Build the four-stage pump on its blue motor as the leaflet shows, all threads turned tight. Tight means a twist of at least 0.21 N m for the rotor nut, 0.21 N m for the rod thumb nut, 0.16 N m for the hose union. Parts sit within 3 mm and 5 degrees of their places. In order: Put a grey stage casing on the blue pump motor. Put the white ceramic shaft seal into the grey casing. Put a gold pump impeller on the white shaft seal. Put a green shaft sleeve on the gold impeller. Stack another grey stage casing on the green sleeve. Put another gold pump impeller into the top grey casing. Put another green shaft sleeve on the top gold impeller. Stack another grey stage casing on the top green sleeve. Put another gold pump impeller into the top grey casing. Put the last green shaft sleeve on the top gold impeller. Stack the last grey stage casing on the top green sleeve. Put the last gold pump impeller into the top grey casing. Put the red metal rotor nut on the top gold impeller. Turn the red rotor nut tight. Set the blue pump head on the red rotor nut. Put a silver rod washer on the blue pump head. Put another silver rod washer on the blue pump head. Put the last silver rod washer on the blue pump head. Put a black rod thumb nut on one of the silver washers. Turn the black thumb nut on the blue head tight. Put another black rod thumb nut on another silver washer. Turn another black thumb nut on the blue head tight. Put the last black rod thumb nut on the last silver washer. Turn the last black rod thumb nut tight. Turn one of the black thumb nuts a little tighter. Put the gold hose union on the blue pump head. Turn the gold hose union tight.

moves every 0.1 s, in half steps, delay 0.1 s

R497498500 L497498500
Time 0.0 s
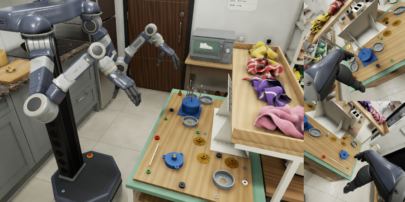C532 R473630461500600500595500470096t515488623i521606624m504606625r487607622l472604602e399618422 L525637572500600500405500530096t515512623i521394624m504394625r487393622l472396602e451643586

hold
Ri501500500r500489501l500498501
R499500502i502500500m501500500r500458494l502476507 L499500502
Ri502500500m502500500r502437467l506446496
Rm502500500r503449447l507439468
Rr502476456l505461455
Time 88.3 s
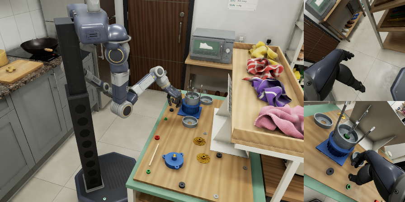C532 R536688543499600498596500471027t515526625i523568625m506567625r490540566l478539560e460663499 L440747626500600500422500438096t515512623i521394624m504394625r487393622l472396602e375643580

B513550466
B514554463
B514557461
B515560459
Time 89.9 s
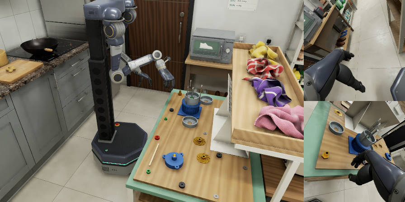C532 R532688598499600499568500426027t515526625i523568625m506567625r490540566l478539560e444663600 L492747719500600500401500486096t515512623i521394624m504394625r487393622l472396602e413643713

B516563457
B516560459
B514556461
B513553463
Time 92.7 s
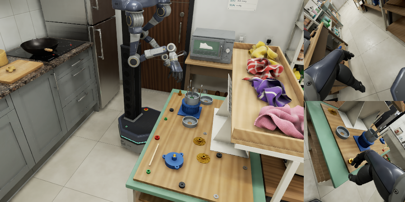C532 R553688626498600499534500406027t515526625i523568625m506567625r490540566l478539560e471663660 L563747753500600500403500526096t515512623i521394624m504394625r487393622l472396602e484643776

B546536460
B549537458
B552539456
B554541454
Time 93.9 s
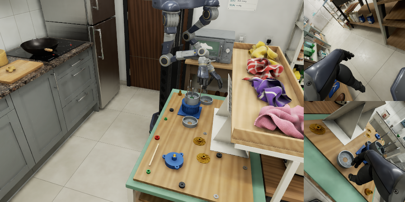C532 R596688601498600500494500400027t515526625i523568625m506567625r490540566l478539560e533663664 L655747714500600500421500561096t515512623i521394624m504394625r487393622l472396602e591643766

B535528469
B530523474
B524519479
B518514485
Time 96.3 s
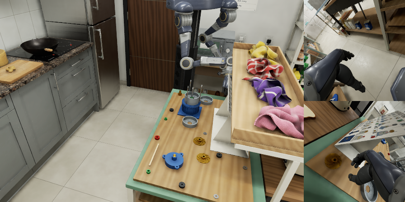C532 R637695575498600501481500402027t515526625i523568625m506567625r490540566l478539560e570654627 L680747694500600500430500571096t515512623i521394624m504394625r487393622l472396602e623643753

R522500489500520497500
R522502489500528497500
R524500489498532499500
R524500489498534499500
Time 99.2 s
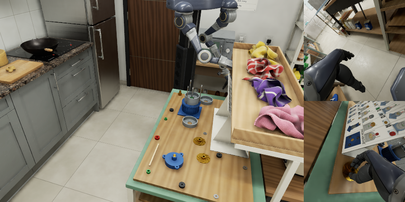C532 R649706569501600500439500421016t515530625i523562626m506562626r490540566l478539560e594641622 L680747694500600500430500571096t515512623i521394624m504394625r487393622l472396602e623643753

Rt500504499i500498499m500499499
Rt501510498i500498499m500499499r500500498l501500498
Rt501512497m500498498r500500497
Ri499497499l501500497
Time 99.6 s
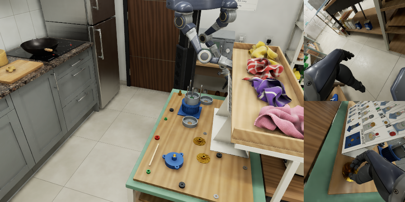C532 R649706569501600500439500421014t515531625i524560626m506561626r490540565l479539559e594641622 L680747694500600500430500571096t515512623i521394624m504394625r487393622l472396602e623643753

Rt500508498i499496499m500496498r500500497
Rr500500497l501500497
hold
Rr500500497l500500498
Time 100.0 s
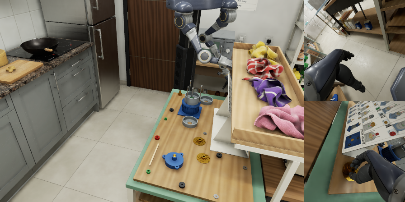C532 R649706569501600500439500421014t515531624i524560626m506561625r490540561l479539555e594641622 L680747694500600500430500571096t515512623i521394624m504394625r487393622l472396602e623643753

hold
R499498502t501508498r500501498l500501498
R499486502
R496474502
R488472506500496500500t501506499i500497499m500497499r500502499l500501500
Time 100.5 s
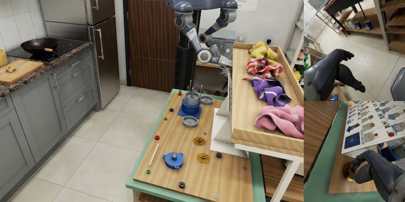C532 R649704569501600500439500421014t515531624i524560626m506561625r490541559l479540553e594641622 L680747694500600500430500571096t515512623i521394624m504394625r487393622l472396602e623643753

R476476514500492500500r500501500
R453486523500482500500t501507498i499496499m500496499e429542504
R430492529500472500500
R417486526500470500500t501508498
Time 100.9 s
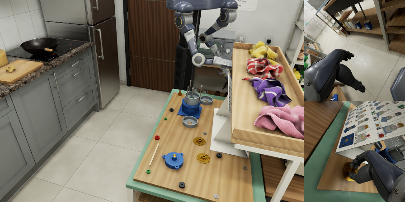C532 R639700573500600500450500413014t515531625i524560626m507561626r490542559l478541553e578650624 L680747694500600500430500571096t515512623i521394624m504394625r487393622l472396602e623643753

R414472520500468500500r499501499
R415458513500468500500l500500499
R414446508500468500500
R416436502499468502500
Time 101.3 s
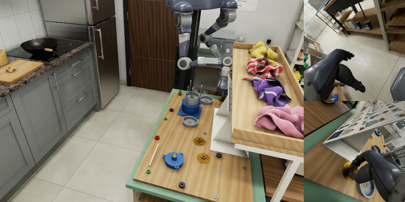C532 R620692576501600500473501404014t515531625i524560626m507561626r490542558l478541552e559659637 L680747694500600500430500571096t515512623i521394624m504394625r487393622l472396602e623643753

R420430497499470502500
R425424494500474503500
R431418490500478503500
R437416485499482502500
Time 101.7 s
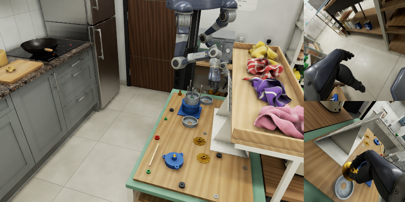C532 R604675575500600500492500400014t515531625i524560626m507561626r490543558l478541552e553662646 L680747694500600500430500571096t515512623i521394624m504394625r487393622l472396602e623643753

R440414482500486500500
R441414478502490501500
R442416473e483478432
R438424465500504503500
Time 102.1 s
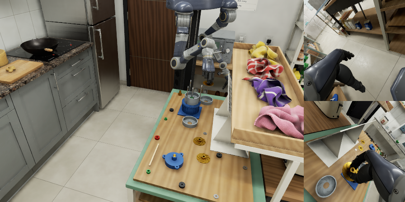C532 R592659571499600500500500400014t515531625i524560626m507561626r490543558l478541552e552660640 L680747694500600500430500571096t515512623i521394624m504394625r487393622l472396602e623643753

R430436459499514502500
R421460454500522500500
R418482452500526500500
R428500459500526500500
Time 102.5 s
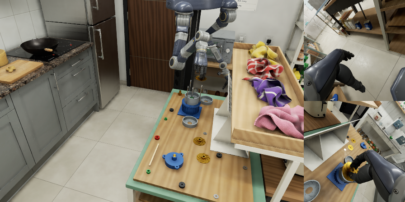C532 R574648560499600500486500401014t515531625i524560626m507561626r490543558l478541552e547654627 L680747694500600500430500571096t515512623i521394624m504394625r487393622l472396602e623643753

R444514470500522500500
R470532486499512502500
R488544498
R499540502
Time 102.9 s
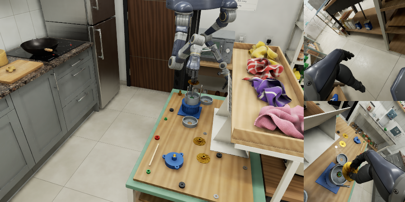C532 R566654555499600501476500403014t515531625i524560626m507561626r490543558l478541552e546656631 L680747694500600500430500571096t515512623i521394624m504394625r487393622l472396602e623643753

R500530503
R500516503
hold
hold
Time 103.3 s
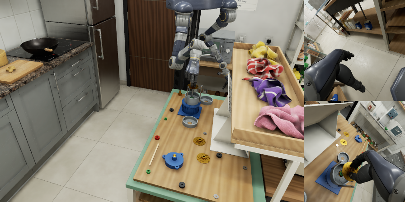C532 R566659555498600500476500403014t515531625i524560626m507561626r490543558l478541552e547658634 L680747694500600500430500571096t515512623i521394624m504394625r487393622l472396602e623643753

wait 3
R500498503
hold
hold
R503498503
hold
R502504501
R500512503e495502506
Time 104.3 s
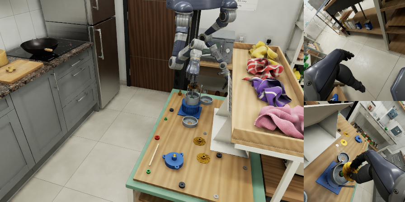C532 R567659555498600500476500403014t515531625i524560626m507561626r490543558l478541552e547658634 L680747694500600500430500571096t515512623i521394624m504394625r487393622l472396602e623643753

R500518503
R499524502
R500538503
R500550503
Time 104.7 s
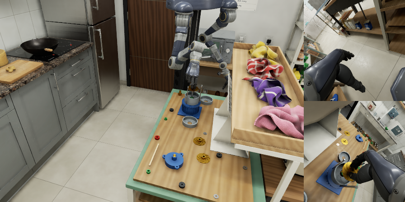C532 R567664555498600500476500403014t515531625i524560626m507561626r490543558l478541552e547659639 L680747694500600500430500571096t515512623i521394624m504394625r487393622l472396602e623643753

R500554503
R500552503
R500540503
R500524503t500506499i500497499
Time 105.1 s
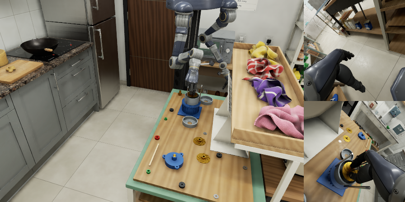C532 R567676555498600501476500403014t515532625i524560626m507561626r490543558l478541552e549661646 L680747694500600500430500571096t515512623i521394624m504394625r487393622l472396602e623643753

R500510503t500502500i500499500m500499500
Rt500499500i500501500m500501500
Rt500498500i500502500m500502500
Rt500497500i500504500m500503500
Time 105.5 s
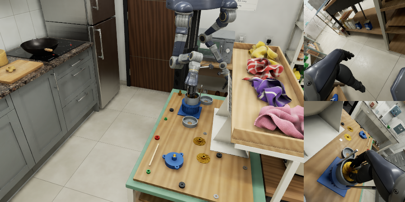C532 R567678555498600500476500403016t515530625i524561626m507562626r490543558l478541552e549662647 L680747694500600500430500571096t515512623i521394624m504394625r487393622l472396602e623643753

Rt500496500i500504500m500504500
Rt500496499i500506499m500505499r500498503l501498502
Rr500499504l501498503
Rr500500504l501499506
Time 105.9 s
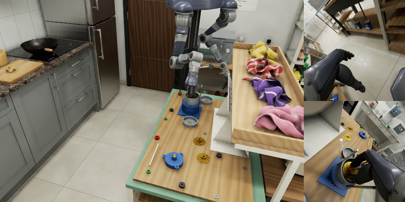C532 R567678555498600500476500403025t515526624i524566625m507567626r490541559l478540553e549662647 L680747694500600500430500571096t515512623i521394624m504394625r487393622l472396602e623643753

Ri500501500r500500504
Rr500500502l500500503
Rr500500502l500500502
Rr500500502
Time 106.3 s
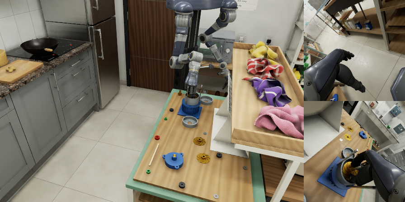C532 R567678555498600500476500403028t515525624i524568625m507568625r490541565l478539559e549662647 L680747694500600500430500571096t515512623i521394624m504394625r487393622l472396602e623643753

hold
Rr500499501
R499498502
R499488502r500499501
R499472502
R500446503
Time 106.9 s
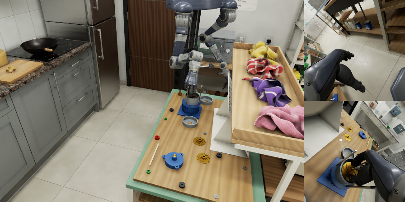C532 R567675555498600500476500403028t515525624i524568625m507568625r490540566l478539559e549661645 L680747694500600500430500571096t515512623i521394624m504394625r487393622l472396602e623643753

R500424503
R497412500
R493410497t500502500i500498500m500498500e481472431
R474426487500494500500t500503500r500500499e474472440
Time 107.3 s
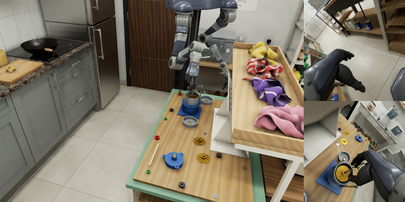C532 R566657555498600500476500403027t515526624i524568625m507568625r490540566l479539560e546657633 L680747694500600500430500571096t515512623i521394624m504394625r487393622l472396602e623643753

R451448475500486500500t500502500r501500500
R428468462501480498500t500502500i500499500m500498500r500500499
R416484455501476498500t500498500i500501500m499500500r500500501
R417510456500474500500t500499500i500500501
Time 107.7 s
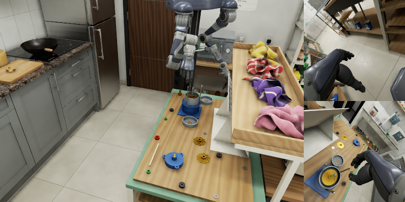C532 R552650547499600501490501401023t515528624i524566625m507565625r490540566l479539559e539652626 L680747694500600500430500571096t515512623i521394624m504394625r487393622l472396602e623643753

R422538460498474499500i500500501m500501500
R435562465498474499500i500499500
R447578473498476499500
R452586477498478499500r500500499
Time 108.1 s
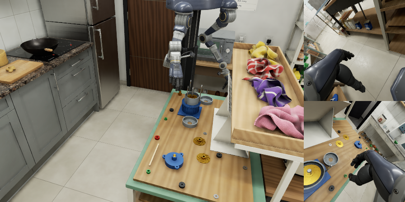C532 R537662539500600501509501400024t515527624i524566626m506566625r490540567l479539560e535653628 L680747694500600500430500571096t515512623i521394624m504394625r487393622l472396602e623643753

R454588478500478500500
R458588479499478502500
R462586480497478500500
R473578486498484499500e489496501
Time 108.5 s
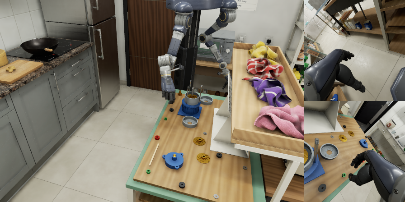C532 R528681533500600500526500403024t515527624i524566626m506566625r490540566l479539560e533653630 L680747694500600500430500571096t515512623i521394624m504394625r487393622l472396602e623643753

R482566493500492500500e492498504
R490560497499496502500
R496558499
R499546502
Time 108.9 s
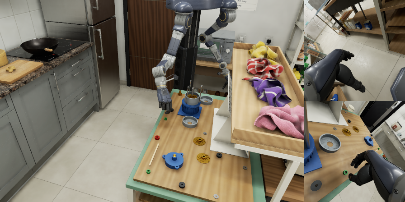C532 R525696532500600500530500405024t515527624i524566626m506566625r490540566l479539560e532652630 L680747694500600500430500571096t515512623i521394624m504394625r487393622l472396602e623643753

R500530503
R500514503
hold
hold
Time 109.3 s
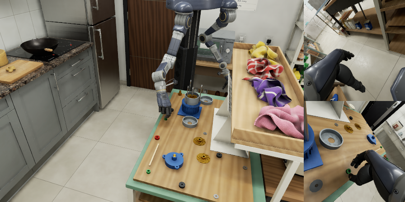C532 R525700532500600500530500405024t515527624i524566626m506566625r490540566l479539560e533653630 L680747694500600500430500571096t515512623i521394624m504394625r487393622l472396602e623643753

R502504501
R504512501500502500500
R504520501
R502524501
R500520503
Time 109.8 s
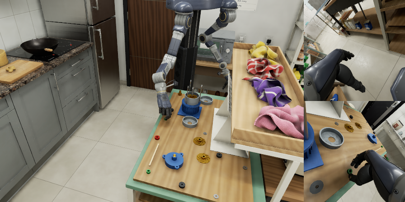C532 R525704532500600500529500404024t515527624i524566626m506566625r490540566l479539560e534653630 L680747694500600500430500571096t515512623i521394624m504394625r487393622l472396602e623643753

R500514503
hold
R502500501
hold
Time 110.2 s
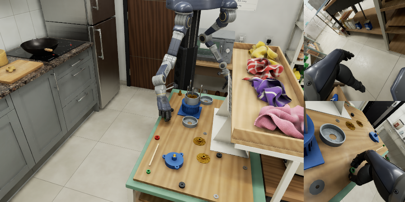C532 R525707532500600500529500404024t515527624i524566625m506566625r490540566l479539560e534653630 L680747694500600500430500571096t515512623i521394624m504394625r487393622l472396602e623643753

Rt500504500i500495500m500495500
hold
Ri500494500m500495500
Rt500503501i500494500m500495500
Rt500503500i500494500m500495500
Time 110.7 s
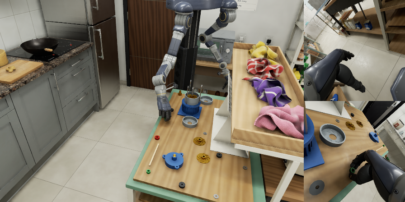C532 R525707532500600500529500404015t515530624i524560626m506561625r490540566l479539560e534653630 L680747694500600500430500571096t515512623i521394624m504394625r487393622l472396602e623643753

Rt500501500i500493499m500495500
Rt500503499i499498499m500499499
Rt501508498i499498499m500498499r500501498l500500498
Rr500500497
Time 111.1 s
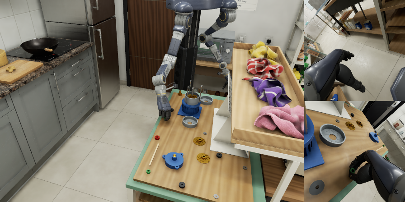C532 R525707532500600500529500404012t515530625i524557626m507558625r490540566l479539559e534653630 L680747694500600500430500571096t515512623i521394624m504394625r487393622l472396602e623643753

Ri499497499r500500497l501500497
Rm499497499r500500497
Rr500500497l501501498
hold
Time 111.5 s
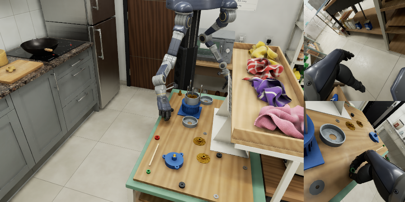C532 R525707532500600500529500404011t515532624i524557626m506559626r490540562l479539556e534653630 L680747694500600500430500571096t515512623i521394624m504394625r487393622l472396602e623643753

Rt500506499r500501498l500501498
hold
R500492503
R500480503
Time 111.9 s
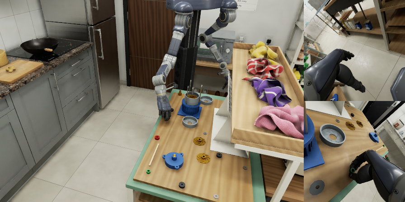C532 R525707532500600500529500404011t515532625i524557626m506558626r490541560l479541554e534653630 L680747694500600500430500571096t515512623i521394624m504394625r487393622l472396602e623643753

R505460504500502500500
R514434509500506500500
R523416516500512500500
R530408520500518500500
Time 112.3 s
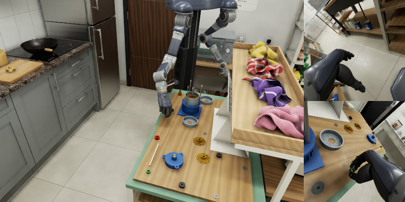C532 R527696533500600500526500403011t515532625i524557626m506558626r490541560l479541554e535654632 L680747694500600500430500571096t515512623i521394624m504394625r487393622l472396602e623643753

R536404522500520500500
R536402522502518501500
R536404522502518501500
R536404522500520500500e497492485
